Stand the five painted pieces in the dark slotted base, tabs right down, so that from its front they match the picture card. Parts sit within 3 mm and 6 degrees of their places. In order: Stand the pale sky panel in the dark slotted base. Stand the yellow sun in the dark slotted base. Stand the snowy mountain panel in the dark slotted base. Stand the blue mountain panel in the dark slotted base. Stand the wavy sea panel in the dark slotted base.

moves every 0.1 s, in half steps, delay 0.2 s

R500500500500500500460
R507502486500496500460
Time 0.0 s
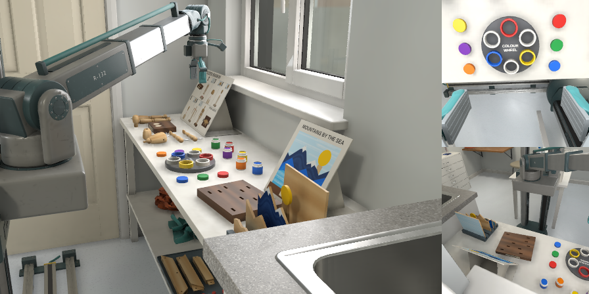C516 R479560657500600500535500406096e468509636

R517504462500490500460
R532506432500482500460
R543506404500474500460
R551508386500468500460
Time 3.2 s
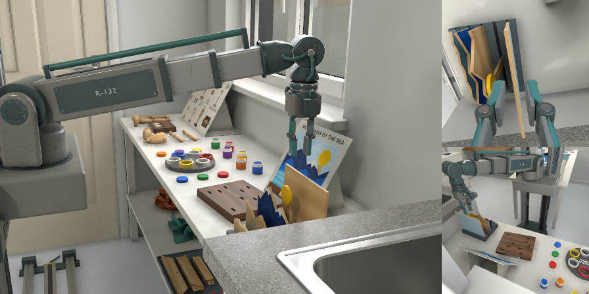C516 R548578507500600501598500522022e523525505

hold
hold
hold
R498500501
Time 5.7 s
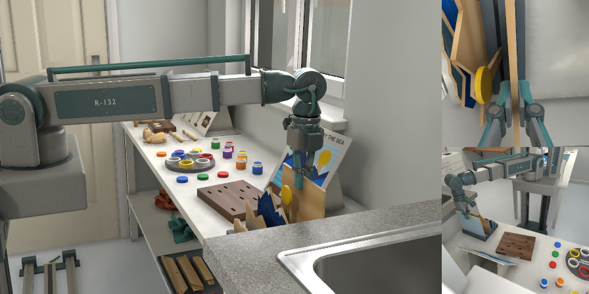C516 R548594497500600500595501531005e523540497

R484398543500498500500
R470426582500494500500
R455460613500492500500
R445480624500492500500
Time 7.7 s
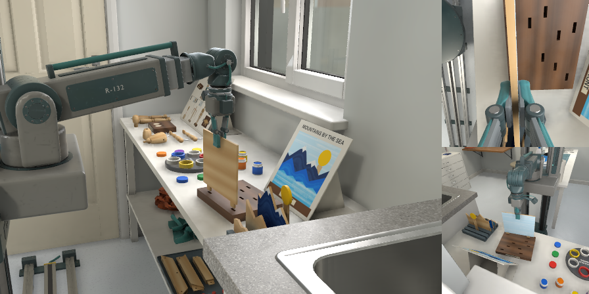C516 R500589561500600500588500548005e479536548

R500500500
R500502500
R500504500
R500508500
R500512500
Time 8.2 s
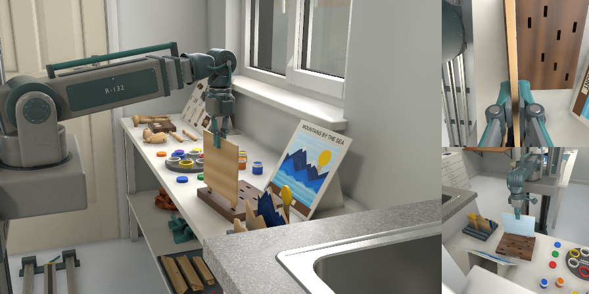C516 R500590561500600500588500548005e479536548

R500514500
R500514500
R500512500
R500512500
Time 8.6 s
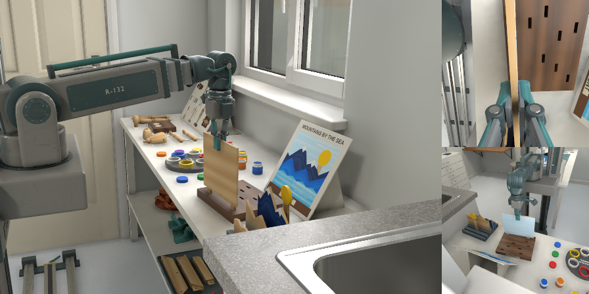C516 R500592561500600500588500548005e479538548

R500512500
R500512500
hold
hold
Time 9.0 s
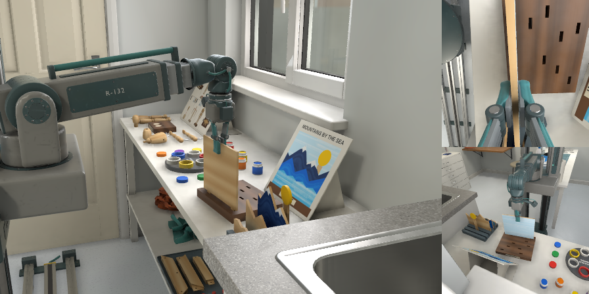C516 R500594561500600500588500548005e479540548

hold
R500502500500500500510
R500502500500500500507
hold
hold
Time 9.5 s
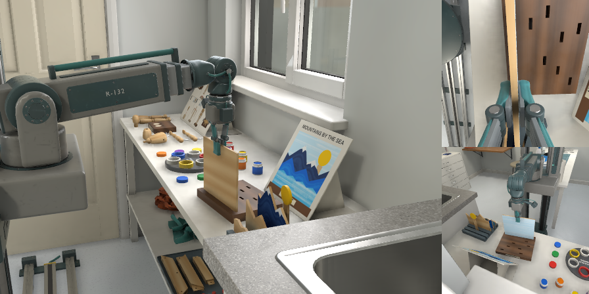C516 R500595561500600500587500548005e478540548

hold
hold
hold
hold
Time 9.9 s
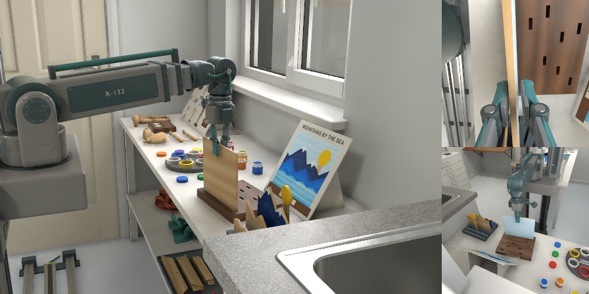C516 R500595561500600500588500548013e478540548

R500496500
R500476500
R500450500
R501416498
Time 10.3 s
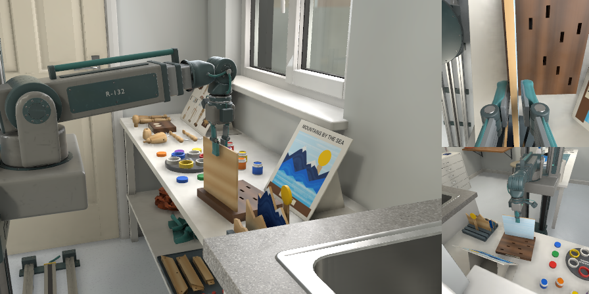C516 R500595561500600500588500548013e478540548

R504398493
R521408463500502500500
R540436432500506500509
R556466405500508500500
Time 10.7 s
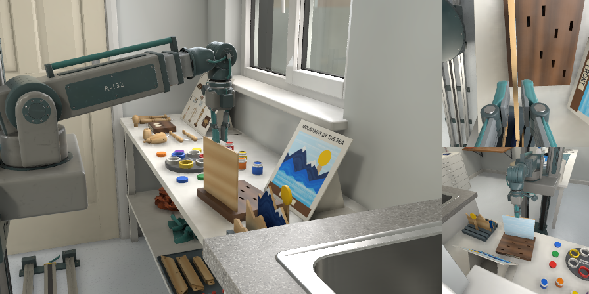C516 R500585561500600500587500548013e479530548

R562486395500508500500
R563500393498508501500
R564506390498508501500
R564512390498510501500
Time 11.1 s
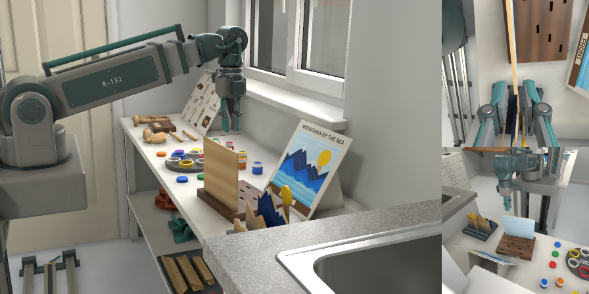C516 R508574547500600501589500545022e486523537

R564514390500510500500
R563518393499508498500
R563522393498508499500
R563526393498508499500
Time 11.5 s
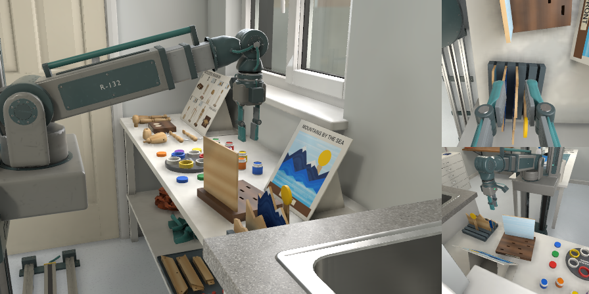C516 R519576527499600501592500540022e496525522

R564530395498508501500
R562538397500508500500
R558544404499508498500
R543546427498506499500
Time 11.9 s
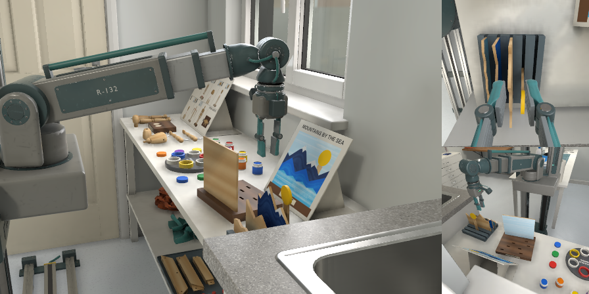C516 R531580509500600500593500536022e506528506

R527542452498504499500
R513528478
hold
hold
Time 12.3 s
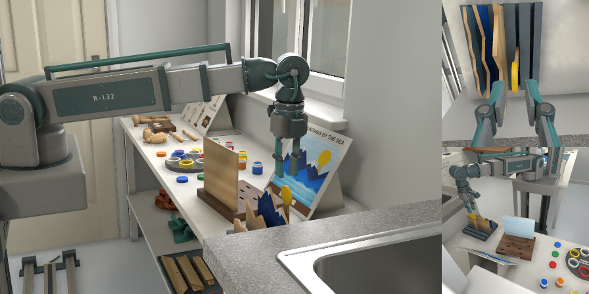C516 R539588495500600500595500532022e514534495

hold
R500528500
R500554500
R504562501
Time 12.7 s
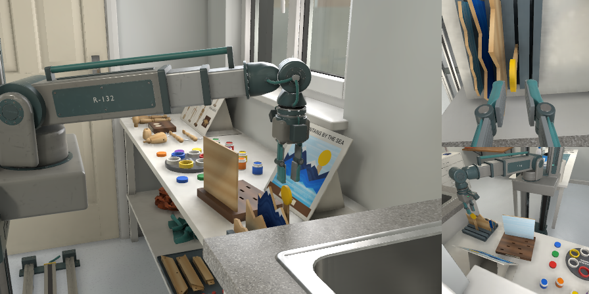C516 R540589494500600500595500532022e515535494

R507550502
R507528502
hold
hold
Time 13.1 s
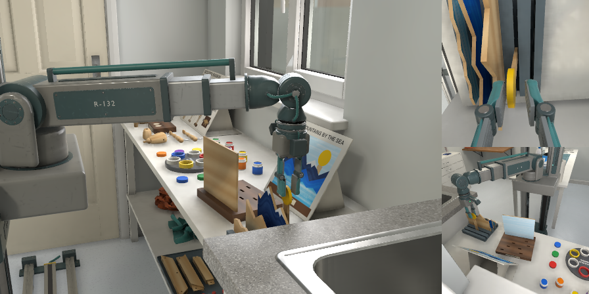C516 R540598494500600500595500532022e515543494

R500500500500500500478
hold
hold
hold
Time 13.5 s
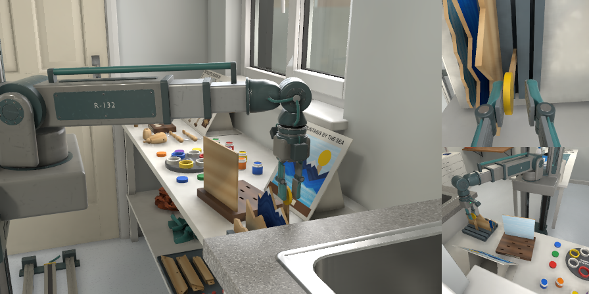C516 R541600494500600500595500532022e515544495

hold
hold
hold
hold
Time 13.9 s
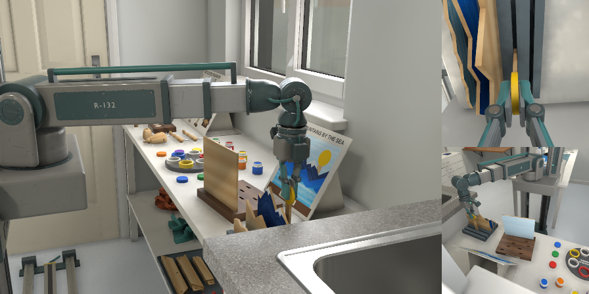C516 R541600494500600500595500532005e516544495

R500474500
R500444500
R501408502
R498390509500506500500
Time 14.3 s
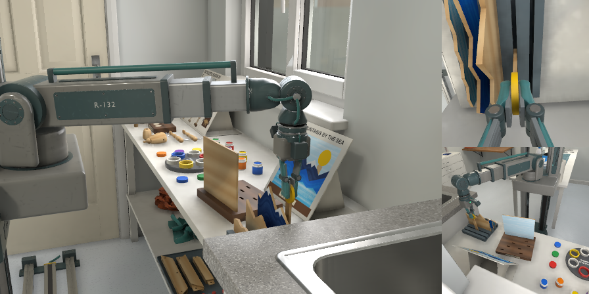C516 R541598494500600500595500532005e516544495

R494400539500534500500
R486426574500566500500
R481456600501590502500
R474476608501598502500
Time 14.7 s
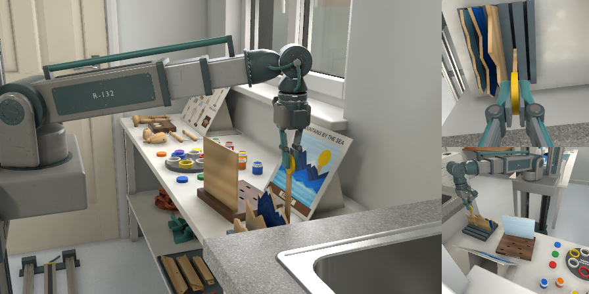C516 R540582496500600500597500526005e515529496

R472486608502600499500
R468492608502600499500
R466496606502602499500
R463498603502602501500
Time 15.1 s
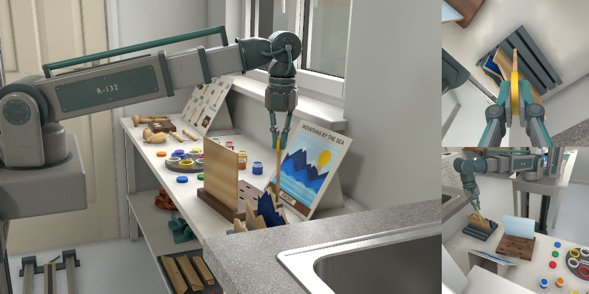C516 R536576516500600499593500463005e512524511

R458500602502602499500
R456502600500602500500
R451504599500600500500
R448506596502600501500
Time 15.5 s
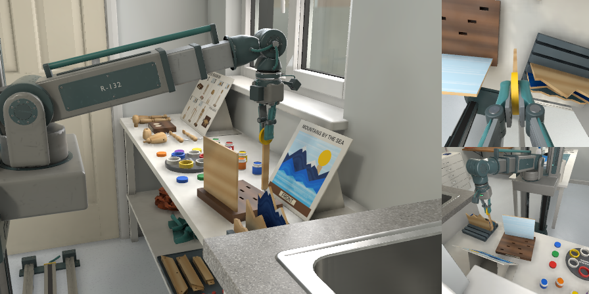C516 R529575535500600500554499416005e506524526

R446508595502602501500
R444510593502602499500
R439512592500602500500
R436514589502600499500
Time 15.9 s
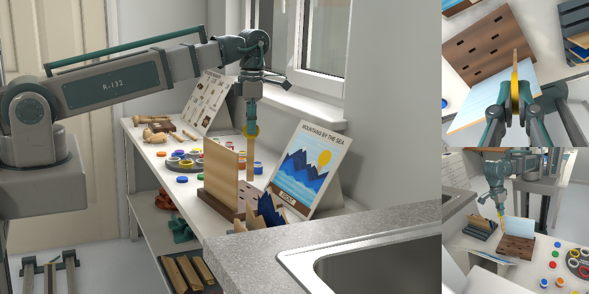C516 R520576552500600500496500400005e498525541

R432518588502602499500
R431528584502600499500
R437548574502588501500
R447568559502572501500
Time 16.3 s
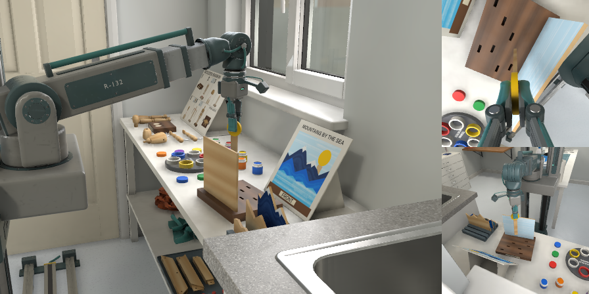C516 R510579566501600500445500416005e489527554

R466574536501544502500
R484564517500522500500
R497538505
R500516500
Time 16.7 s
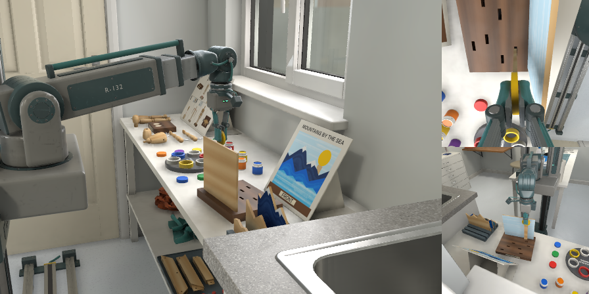C516 R500590577500600500413500450005e480535562

hold
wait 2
R500504500
R500506500
R500510500
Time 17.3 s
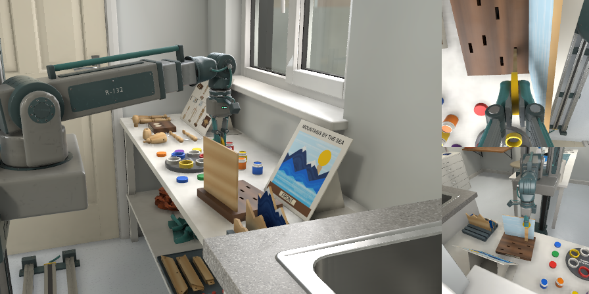C516 R500594578500600500412500452005e480539563

R500512500
R499514498
R500514500
R500512500
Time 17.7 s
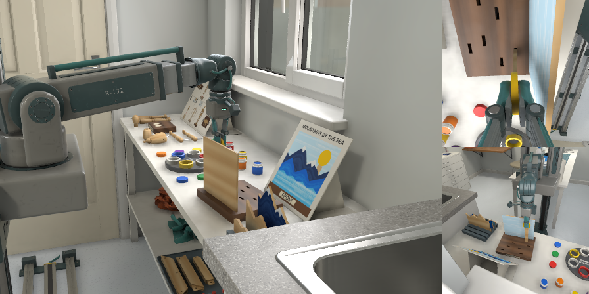C516 R500595578500600500412500452005e480540563

R500512500
R500514500
R500514500
R500510500
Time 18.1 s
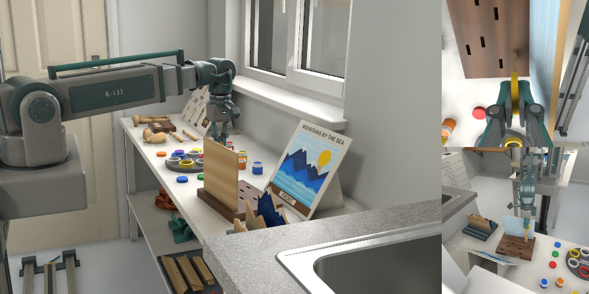C516 R500597578500600500412500452005e480542563

hold
hold
R500502500500500500510
R500502500500500500504
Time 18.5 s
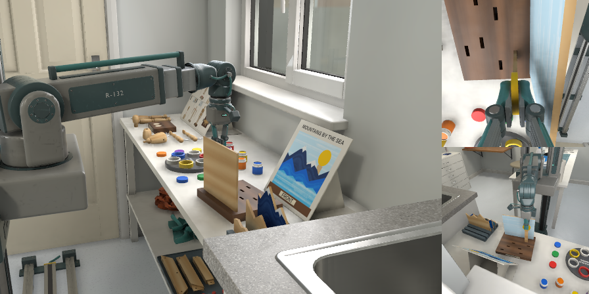C516 R500599577500600500412500452005e480544563

hold
hold
hold
R500498500500500500506
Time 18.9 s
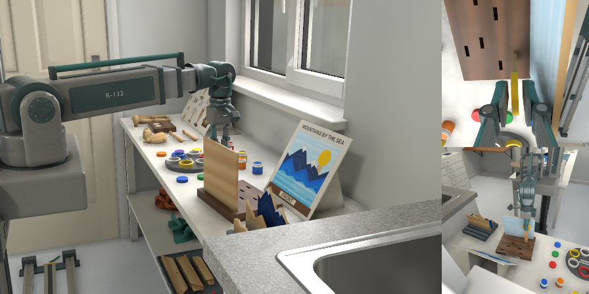C516 R500600577500600500412500452014e480544562

hold
hold
hold
hold
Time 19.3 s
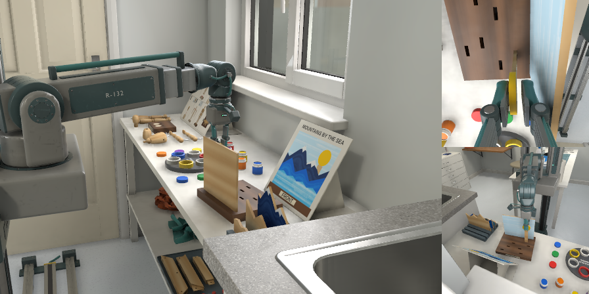C516 R500599577500600500412500452016e480544562

hold
hold
hold
R500476500
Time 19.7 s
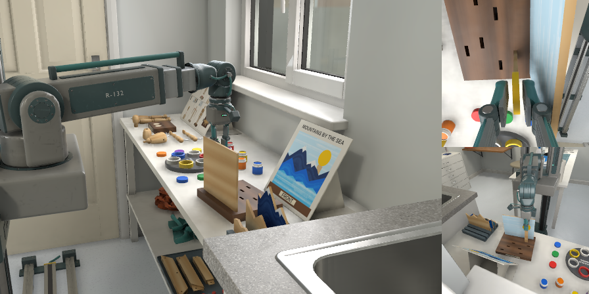C516 R500599577500600500412500452016e480544562

R500448500
R500412500
R499392498
R505384486
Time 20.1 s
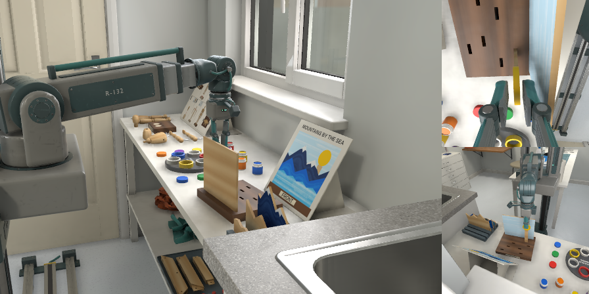C516 R500596577500600500412500452016e480541563

R512394468500502500506
R525428436501504502500
R537466406501506502500
R545494385500508500500
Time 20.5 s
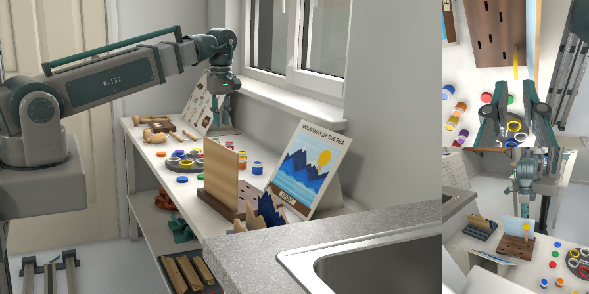C516 R501575574500600500412500452020e481525561

R547508378498508501500
R547516378498508499500
R547520378498506501500
R547524378500506500500
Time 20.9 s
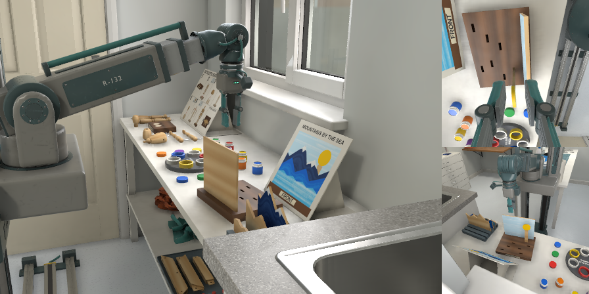C516 R508573555500600501410500456022e486522546

R545526379500508500500
R545530381498508499500
R546532383498508499500
R546534383498506499500
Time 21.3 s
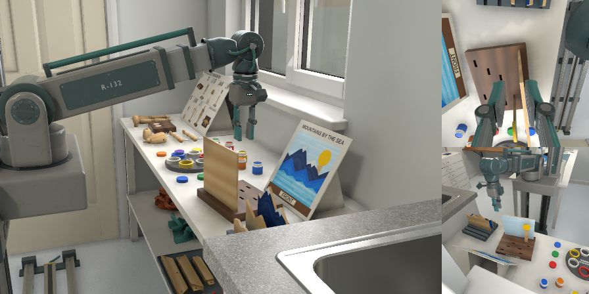C516 R517577533499600501408500460022e493525528

R546536383498506499500
R546540383498508499500
R545546385498508501500
R542554392500508500500
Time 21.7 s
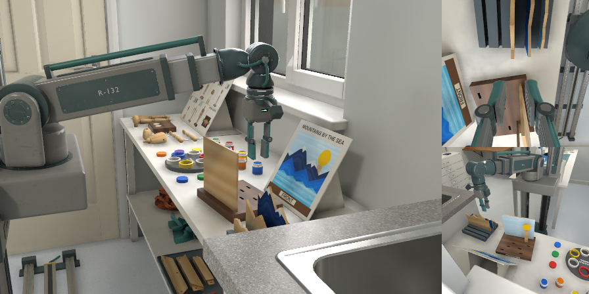C516 R525583513500600500407500464022e499530512

R538562401
R526562433
R514556465498502499500
R504536491
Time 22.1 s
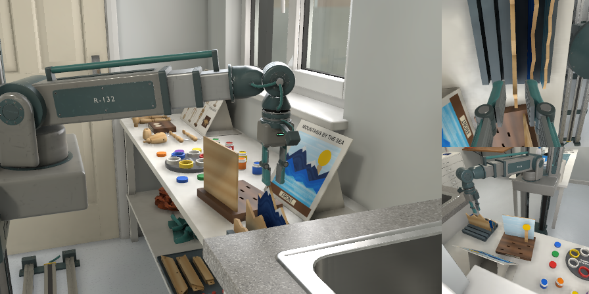C516 R531592496500600501405500468022e507537496

hold
hold
hold
R500538500
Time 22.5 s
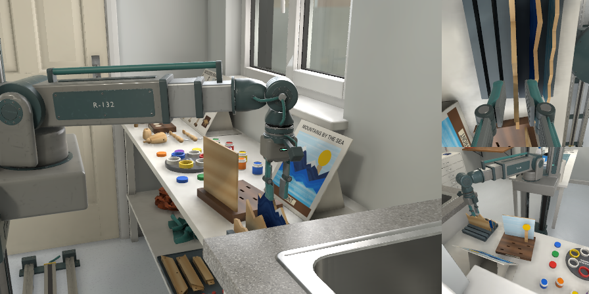C516 R533599491500600500405500469022e508543492

R500570500
R500578500
R500558500
R500530500
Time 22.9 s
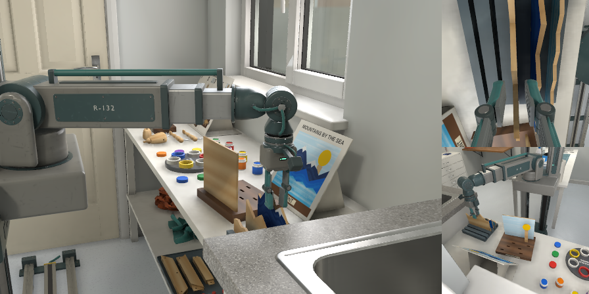C516 R533607491500600500405500469022e508548493

R500512500
hold
R500500500500500500478
hold
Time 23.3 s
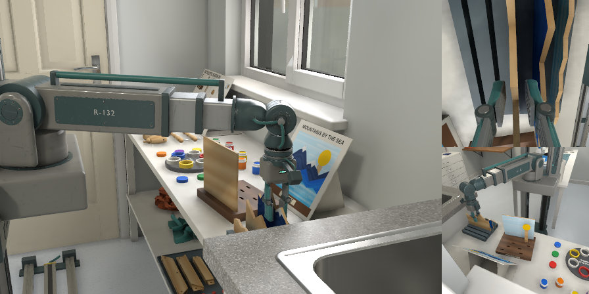C516 R533612491500600500405500469022e508554493

hold
hold
hold
hold
hold
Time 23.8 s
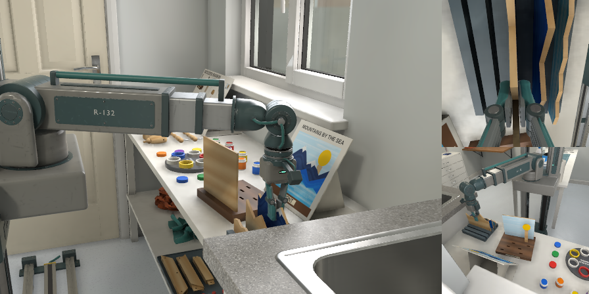C516 R533612491500600500405500469006e508554493

hold
R500474500
R500446500
R500408500
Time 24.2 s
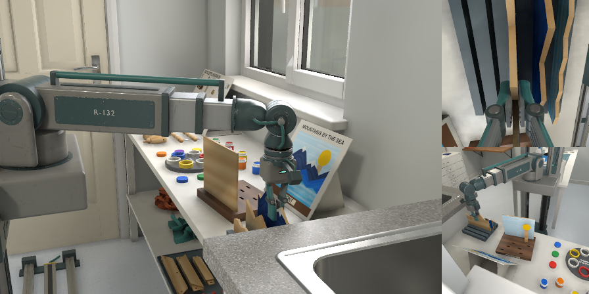C516 R533612491500600500405500469005e508554493

R502390506500494500500
R508402531500466500500
R516428560500434500500
R519458582501412502500
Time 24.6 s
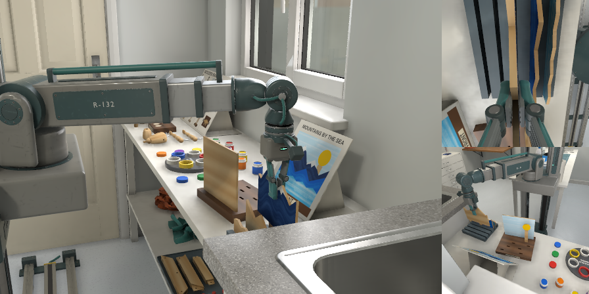C516 R533596492500600500406500466005e508543493

R519478590501404502500
R515488589500402500500
R511494588502400499500
R506498585502400499500
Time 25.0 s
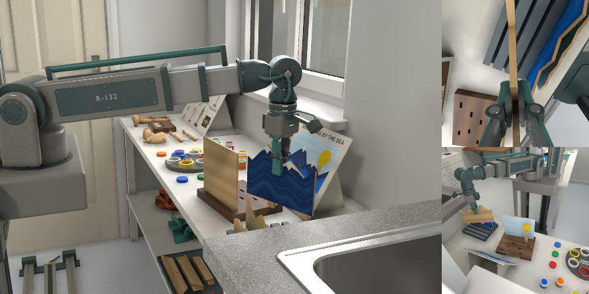C516 R536589504500600500429500429005e511535503

R501500584500400500500
R495502584500400500500
R491502583500400500500
R486504582502400501500
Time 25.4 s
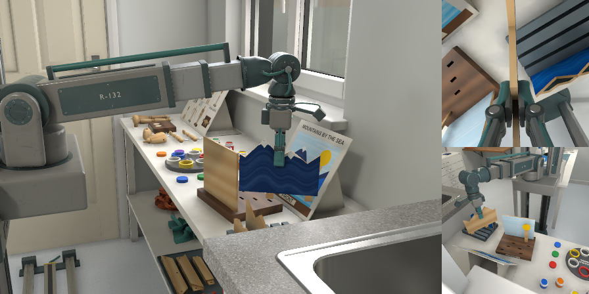C516 R537588519500600500483500401005e513535515

R482506581502402501500
R477508578500402500500
R473510577500402500500
R466510577500400500500
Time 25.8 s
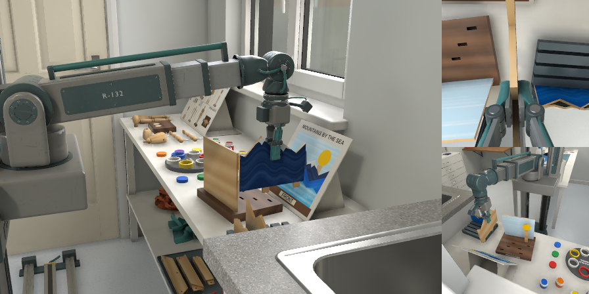C516 R535589535500600500549500413005e511535528

R464512576502400499500
R459514575502400499500
R455516574500400500500
R449518573500400500500
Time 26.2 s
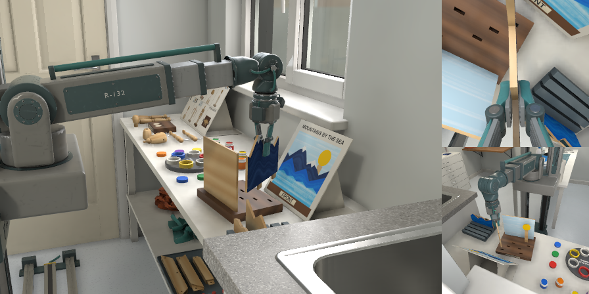C516 R530591547500600500587500450005e506537539

R444524572500402500500
R441538567501404502500
R443550560501412502500
R461556541501440502500
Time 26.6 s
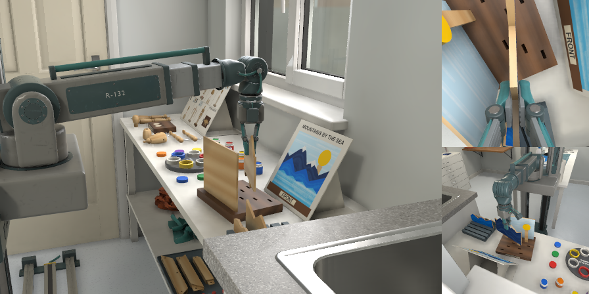C516 R520595562500600500599500516005e499540550

R480554520502470499500
R495536505
hold
R500502500500500500500
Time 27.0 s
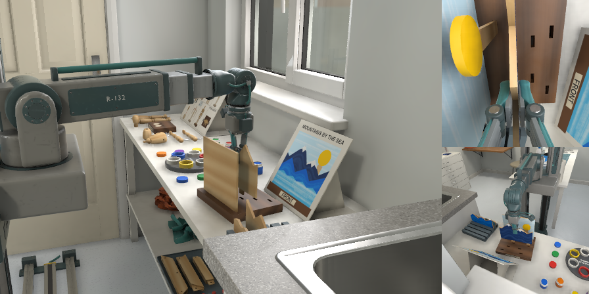C516 R514605569500600500588500548005e492547556

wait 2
R500500500
R500504500
R500508500
R500510500
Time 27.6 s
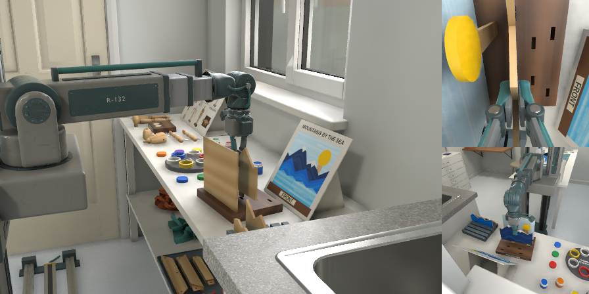C516 R513606569500600500588500548005e492549556

R500512500
R499512498
R499514498
R500512500
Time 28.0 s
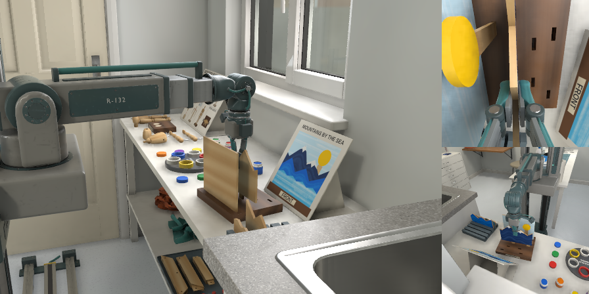C516 R514608569500600500588500548005e492550556

R500512500
R500512500
R500512500
hold
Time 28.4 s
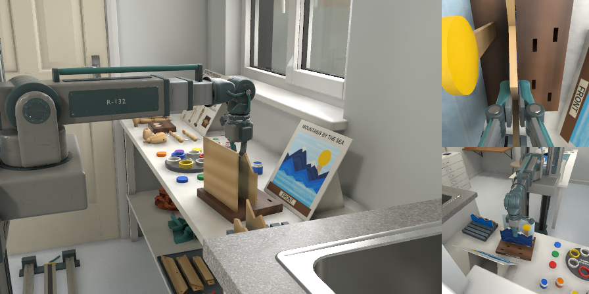C516 R514610568500600500588500548005e492552556

hold
R500502500500500500510
R500502500500500500507
hold
hold
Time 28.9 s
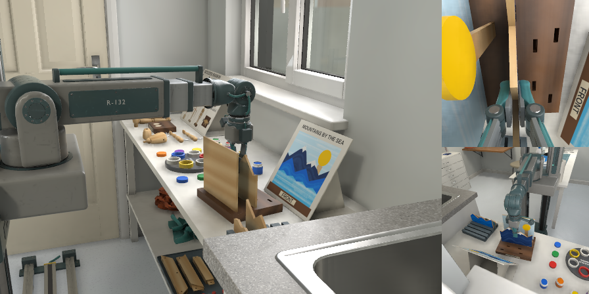C516 R514611568500600500588500548005e492553556

hold
hold
hold
hold
